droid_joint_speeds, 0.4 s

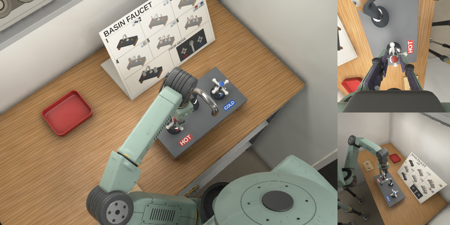R joints -59 120 59 122 48 97 -155, 532 -87 153, -1 0 -100, -99 14 1, 31. Torso joints 578. Base. Camera 222 269 1328, 27 -28 -92, -64 -77 5

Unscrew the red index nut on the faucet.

[0.25, -0.35, -0.13, 0.01, 0.19, 0.32, 1.18, 0.74, 0.003, 0.000, 0.000, 0.000]
